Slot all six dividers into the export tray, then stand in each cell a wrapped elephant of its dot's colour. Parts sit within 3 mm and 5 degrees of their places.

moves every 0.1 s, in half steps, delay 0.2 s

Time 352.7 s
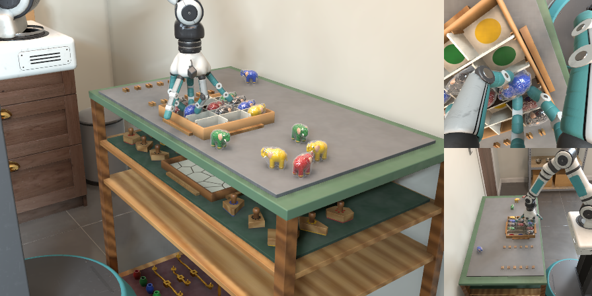C523 R482615605500600500434500575030t500476647i604467637m513519646r486518647l394465636e427466600

Rt500501500m500499500r500499500l499500500
Rt500499500m500501500r499500500
Rr499501500
Rm501501500l500500501
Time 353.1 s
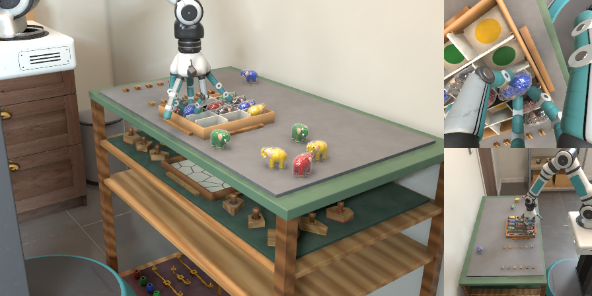C523 R482614605500600500434500575030t500476647i604467637m514519646r486518647l394465635e427466600

Rt500499500m501501500r499502500l502500502
Rl501500501
Rt500499500r498502500
R499494498l499500499
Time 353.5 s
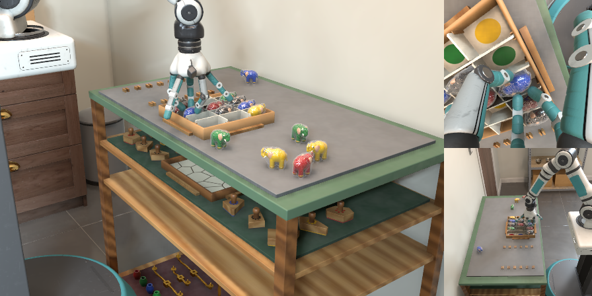C523 R482614605500600500434500575032t500475647i604467637m514520646r486519647l394465635e427466600

R499482498
R499472498i503499498l497499498
R497480500i506498495r501500500l495499496
Ri506498494l493498494
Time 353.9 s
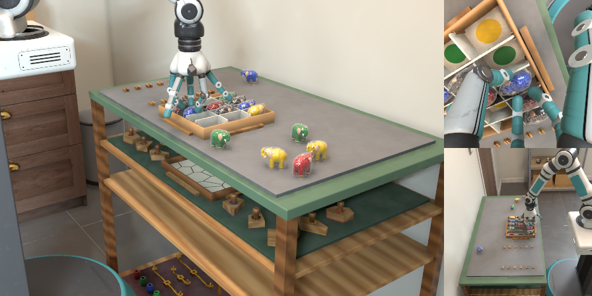C523 R482613605500600500434500575035t500474647i604467637m514520646r484520647l396466637e426465600

Ri505498495l494498495
Ri504498496
R499500498500502500500t500502499m500499500r501499500l497499497
R503512500500518500500i502499499
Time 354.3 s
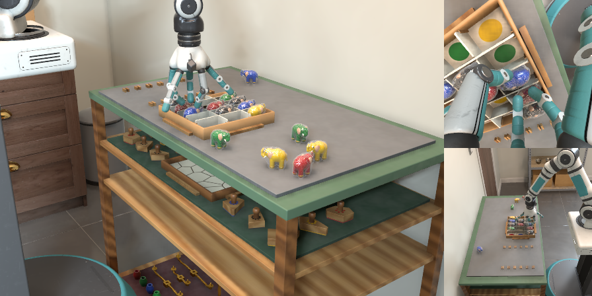C523 R482611605500600500434500575035t500474647i610465632m514520646r485520647l390464632e424464600

R505522503500532500500
R504518502500524500500
R500506500l497499497
hold
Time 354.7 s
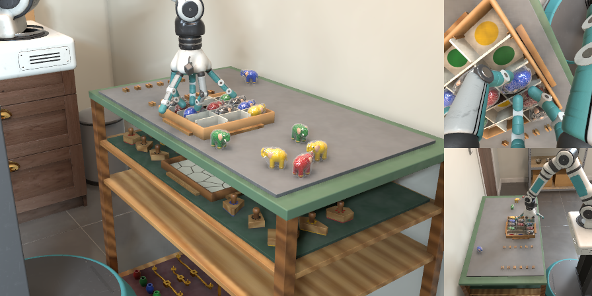C523 R482613606500600500444500583032t500476646i613463629m515519646r485520647l389464631e427465600

hold
Rt500503500m498498500r502497500l499500499
Rt500504500m497496500r503496500l499500499
Rt500504500r503496500
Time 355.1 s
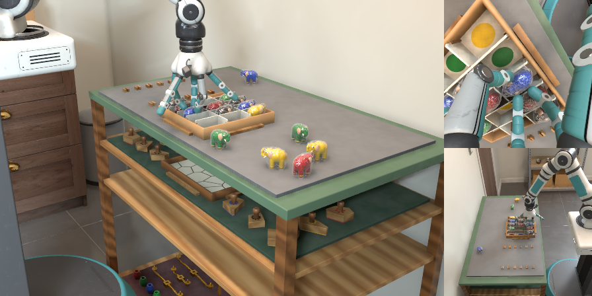C523 R482614606500600500447500585032t500476646i613463629m514519646r486520647l388463630e427466600

Rt500504500m497496500r503496500
Rt500500499m500500499r501499499
Rt500500499i498501501m500500499l499500499
R499500498500496500500i498501502
R497498500500490500500i498501502l499500499
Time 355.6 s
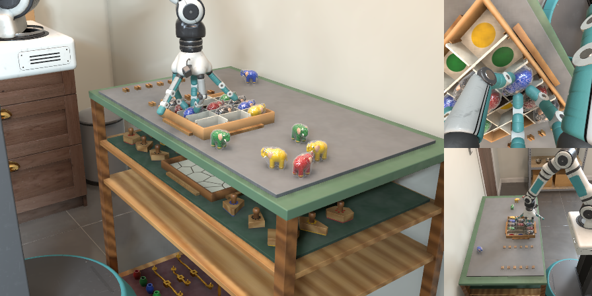C523 R482614606500600500447500585025t500479646i613463629m512516646r488517647l389464631e427466600

R496498501502490499500
Ri498501502r500499500
Rl498499498
hold
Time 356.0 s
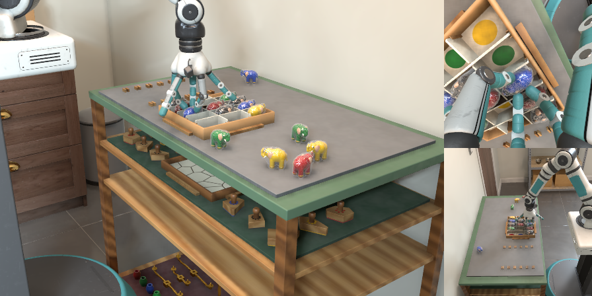C523 R482614606501600500442500582025t500479646i610464631m512516646r488517646l391465633e427466600

hold
Rl499500499
Rr500500499l500501500
Rt500499500r500501500l499500500
Rm501501500r499501500
Rt500498500m501502500r499501500l498499498
Rr499501500l500499500
R499490498i501499499r499502500l498499499
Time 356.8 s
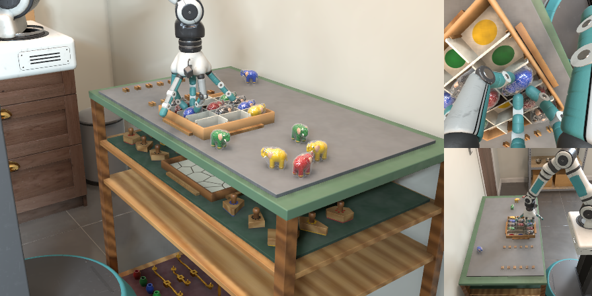C523 R482614606501600500442500582026t500478646i609465632m512517646r488517646l392465634e427466600

R499476498i502499498m501501500r499502500l498499498
R497474497i503499497l497499497
hold
Rl496499496
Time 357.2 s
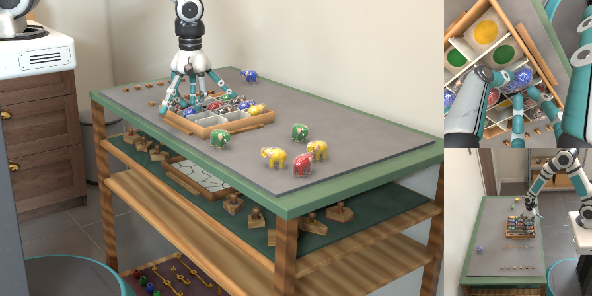C523 R482613606501600500442500582029t500477646i610464632m513518646r487518646l390464632e425464600

hold
R498498501
R504492489500510500500t500495500m503504500r497503500
R514480464500532500500t500494500m503505500r497504500
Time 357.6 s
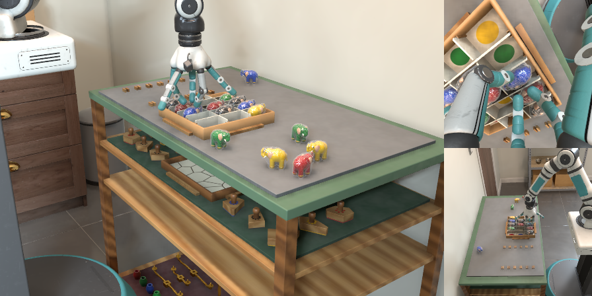C523 R482610606501600500442500582031t500477646i612464629m514519646r486519646l390464632e424464600

R525480441501556502500t500495501m503504501
R535488421501576502500
R540498409498586501500
R540500406498590501500
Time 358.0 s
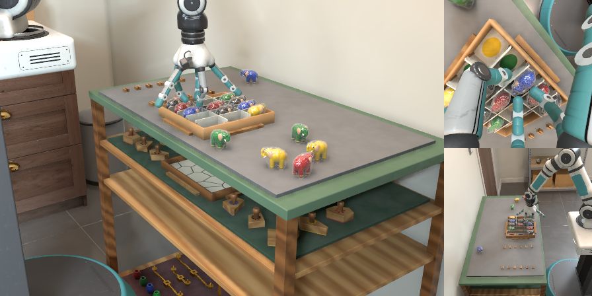C523 R485608599500600501463499593040t500472646i612464629m516523646r484523646l390464632e424463597

R541498408500590500500
R541498408499590498500
R534506420497578500500
R524520442500556500500
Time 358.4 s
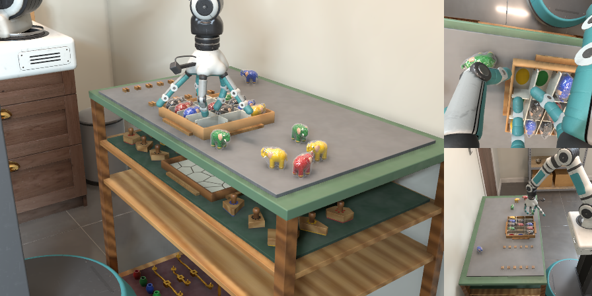C523 R494607579500600501529499596042t500471647i612464629m517523647r483523646l390464632e429467588

R513522467499534498500
R505510488
hold
hold
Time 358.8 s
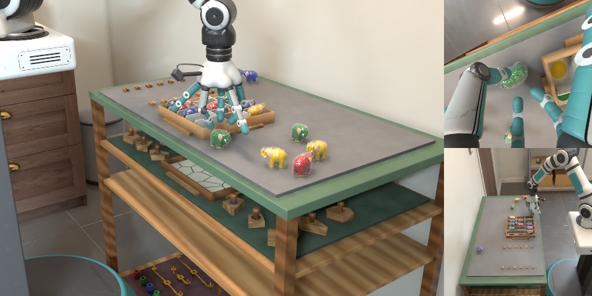C523 R500611566500600501568500573042t500471647i612464629m517523647r483523646l390464632e434472581

R498498501500500500500
hold
R497498500
hold
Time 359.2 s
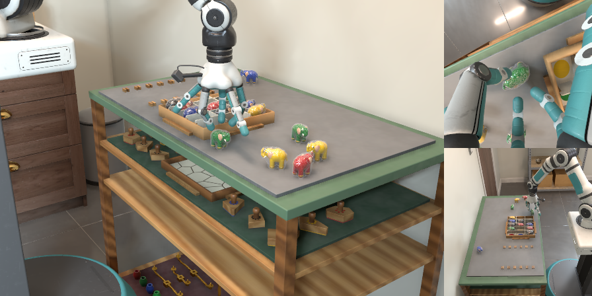C523 R501611566500600500569500573042t500471647i612464629m517523647r483523646l390464632e434473581

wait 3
R494516500
R493532501
R494532500
R497522500
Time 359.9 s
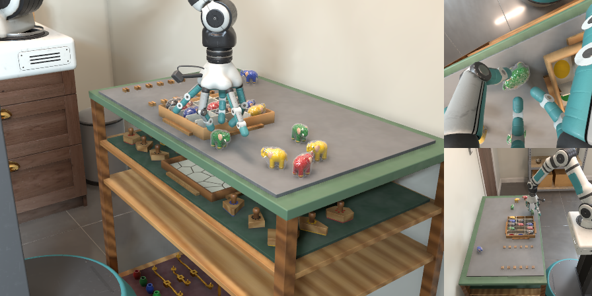C523 R501611566500600500569500573042t500471647i612464629m517523647r483523646l390464632e435473581

R497510500
hold
hold
Rt500503500m499498500r501499500l497499497
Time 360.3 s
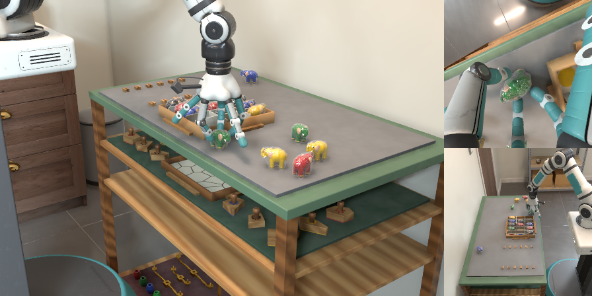C523 R500618565500600500569500573042t500471647i612464629m517523647r483523646l390464632e438476580

Rt500506500m497495500r503496500
Rr505493500
Rt500506500m496495500r503496500
Rt500506500m496495500
Rt500502499m499499499r501498499
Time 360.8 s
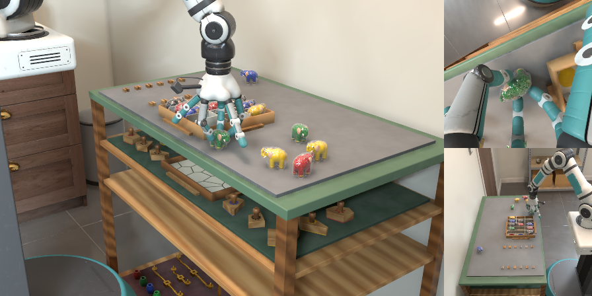C523 R500618566500600500569500573033t500476647i612464629m515520647r485520647l390464632e438476580

Rt500503498i497501502m498497498r503496498l499500499
Ri495502504l501500500
Rt500504498l501500501
Rr502497499
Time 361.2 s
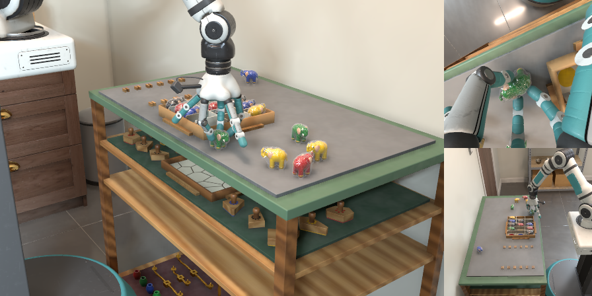C523 R500618566500600500569500573031t500476647i612464630m514519647r486519647l390464632e438476580

Ri498500502r501497499l499500499
R498492501
R497486500i497501502
R497472500i496501503l502500502
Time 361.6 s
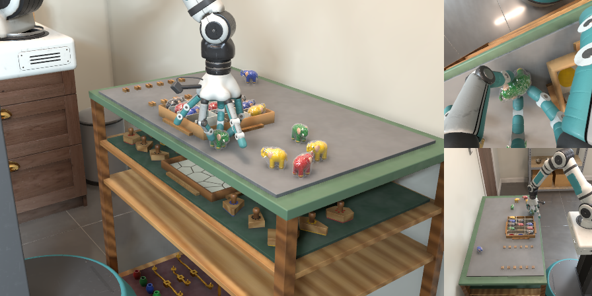C523 R500618566500600500569500573030t500477647i608465633m514519647r486519647l392465634e438476580

R497460500l503501502
R497452500
R497452500
R499458498l501500501
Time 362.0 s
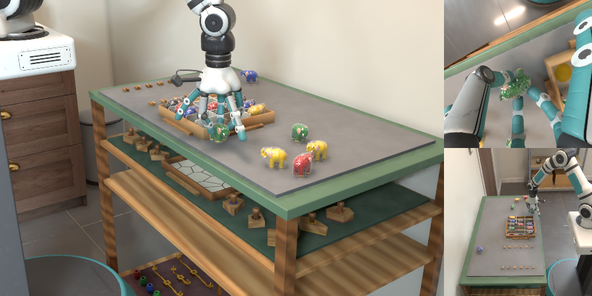C523 R500614566500600500569500573030t500477647i604466636m514519647r486519647l393465634e435473581

R499468498
R498482501
hold
hold
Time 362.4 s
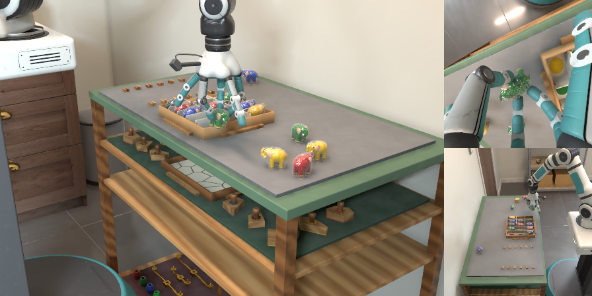C523 R500604565500600500569500573030t500477647i603466637m514519647r486519647l395466636e430469582

hold
hold
hold
R499500498
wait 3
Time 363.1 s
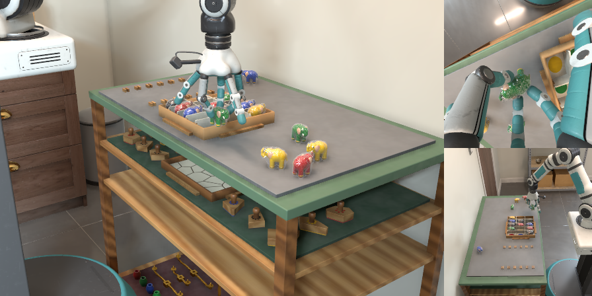C523 R500603566500600500569500573030t500477647i603466637m514519647r486519647l396466637e430469582

R490496519500474500500
R483496539500446500500
R478496554500426500500
R473496561500416500500
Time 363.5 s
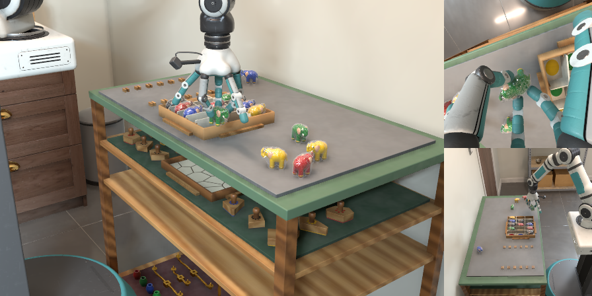C523 R499604567500600500563500578030t500477647i603466637m514519647r486519647l396466637e430468583

R473496563502412499500
R472496565502410499500
R472496565502410499500
R472500562500412500500
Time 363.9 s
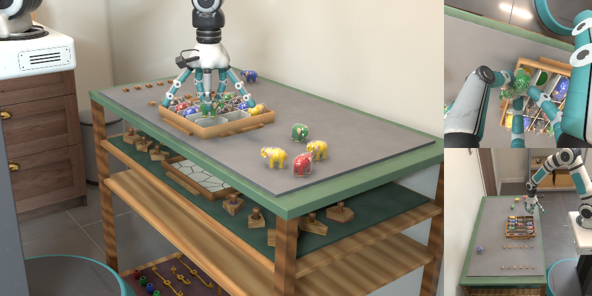C523 R494603580500600500507500600030t500477647i603466637m514519647r486519647l396466637e426465589

R477518552500424500500
R483538539500442500500m500497498l500500499
R490550522500468500500
R497548505
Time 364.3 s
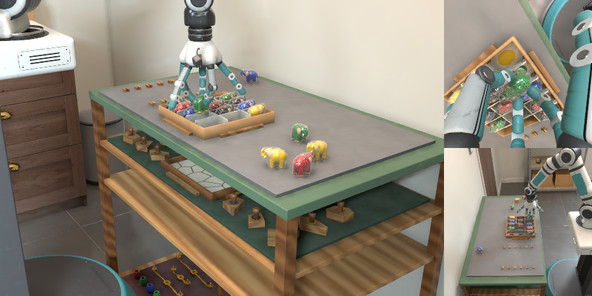C523 R488606594500600500441500581030t500477647i603466637m514519647r486519647l396466637e424463594

R499528498
R499508498
hold
hold
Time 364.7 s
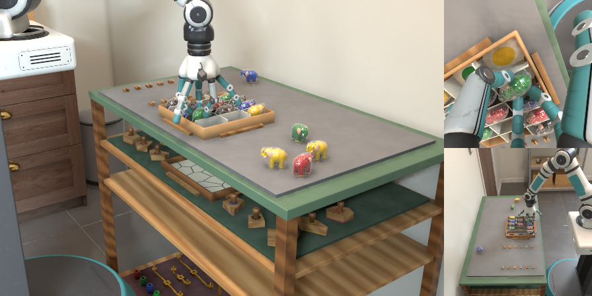C523 R488614596500600500434500575031t500477647i603466637m514518646r486519647l396466636e430468596

Rt500502499m500499500r501498499
Rt500499500m500499500r500499500
Rm500501500r500501500
Rm501501500r499501500
Rt500499500r499501500
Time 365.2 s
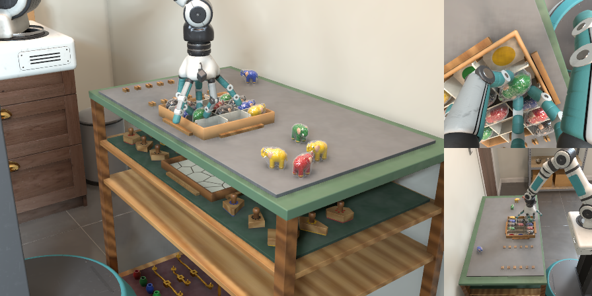C523 R488614596500600500434500575031t500476647i603466637m514518646r486519647l396466636e430468596

Rt500498500i501500499m501501500r499502500l499500499
Rt500499500i505499497r499501500l496499497
Rt500500499i507498495m500501500l495498496
Ri506498495l494498496
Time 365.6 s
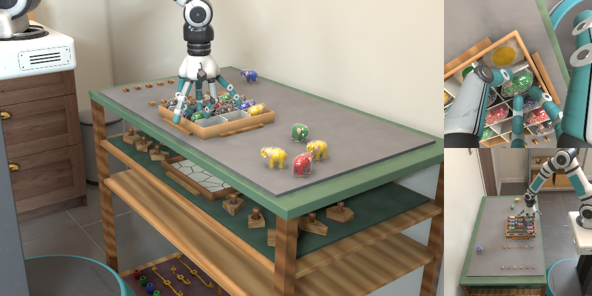C523 R488614596500600500434500575034t500474647i603466637m515519646r485520647l396466636e430468596

Ri504499496l495498496
R499490498
R499476498i502499498
R497474500i502499498l499500499
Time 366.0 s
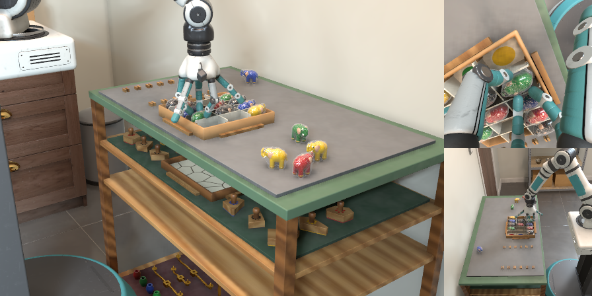C523 R488614596500600500434500575035t500474647i609465633m515520646r485521647l389464630e430468596

R497486500l499500499
Ri504499496
hold
hold
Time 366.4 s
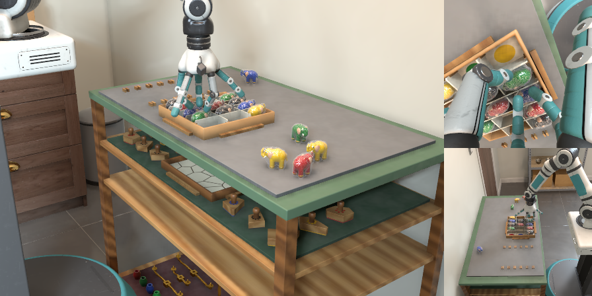C523 R488610596500600500434500575035t500474646i608465633m515520646r485521647l388464629e427466596

R514486477500508500500t500497500i502499498m502503500r498503499
R531476454500518500500
R550482430502528499500
R561494415500534500500i504499496r499501500
R565500408500536500500
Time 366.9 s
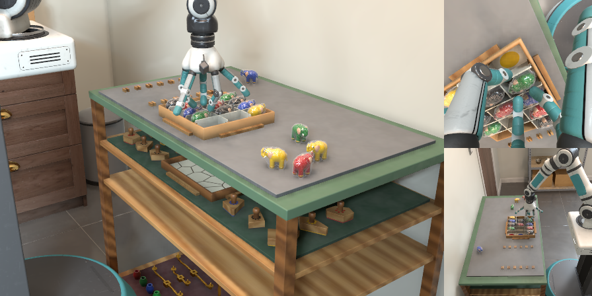C523 R491608591500600500439500579039t500472646i608465633m516522646r484522646l387463629e428466593

R568500408500538500500
R567498409500538500500
R565498408499538498500
R565498408499536498500
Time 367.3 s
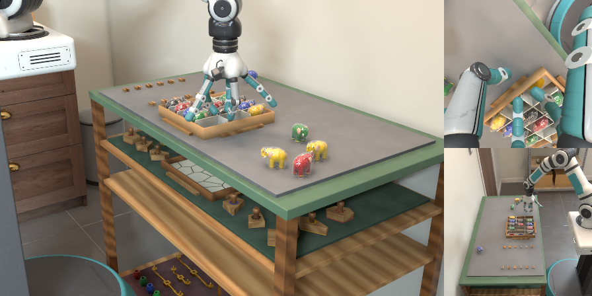C523 R506607572500600501463499593041t500471646i608465633m517523647r483523646l387463629e435473585

R567498409499536498500
R565498411499538498500
R562500413499536498500
R548512434499528498500
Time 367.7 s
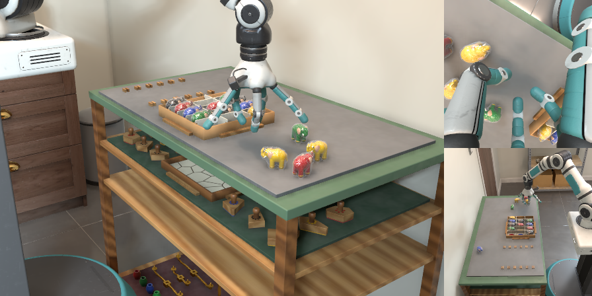C523 R521607552500600501490499600041t500471646i608465633m517523647r483523646l387463629e443483575

R530524458499518498500
R513516481
hold
hold
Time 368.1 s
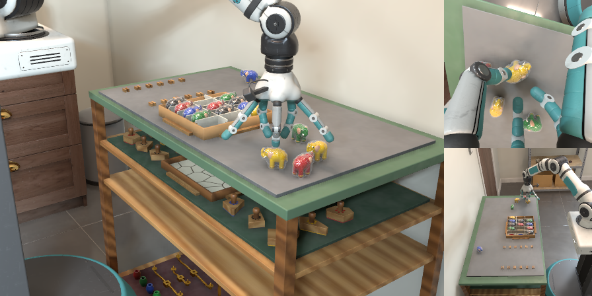C523 R532611537500600501512499599041t500471646i608465633m517523647r483523646l387463629e450496568

R497498500500500500500
hold
hold
R496516501500498500500
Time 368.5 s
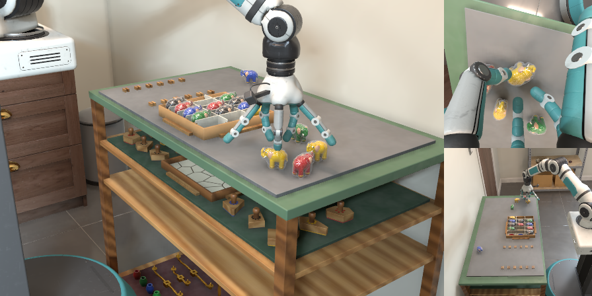C523 R533611536500600500513500599041t500471646i608465633m517523647r483523646l387463629e450497567

R494532500500496500500
R494532500
R497520500
R496510501
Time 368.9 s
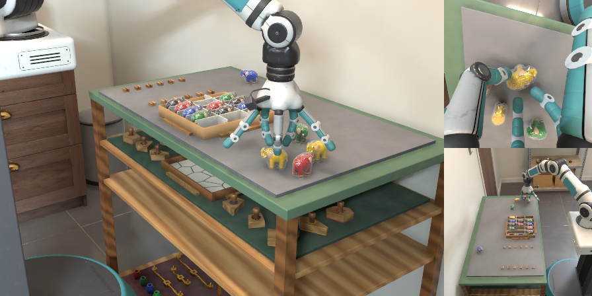C523 R533614536500600500512500599041t500471646i608465633m517523647r483523646l387463629e451500567

hold
hold
hold
hold
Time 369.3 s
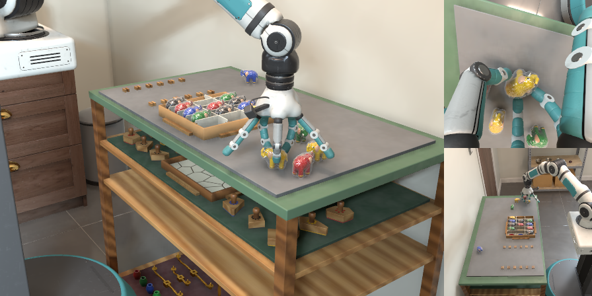C523 R532618536500600500511500599041t500471646i608465633m517523647r483523646l387463629e452501566

Rt500503500i505498496m498497500r502498500
Rt500507500m496495500r504495500
R499496498t500510500m494492500r506493500
Rt500505500m497496500r503496500
Rt500501499m499499499r500499500
Rt500503498i498501502m498497498r501498499l502501502
